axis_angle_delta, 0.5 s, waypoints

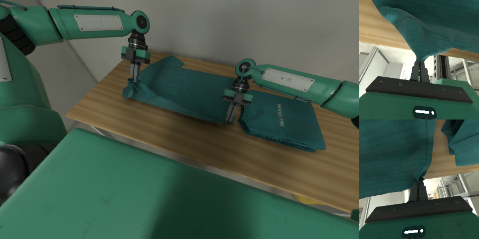R 470 -94 92, -68 1 -74, -2 -100 0, 3. L 479 355 186, -62 1 -79, -2 -100 1, 4. Base. Head 18 57. Camera 121 23 542, 51 17 -84, 31 -95 0

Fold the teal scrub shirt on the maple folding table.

right position: 1.3 0.0 -1.3; rotation: -0.33 0.94 0.01 0.9; gripper: 0.0
left position: 3.3 -0.1 -3.1; rotation: 0.63 -0.78 0.03 0.2; gripper: 0.1
base: 0.0 0.0 0.0
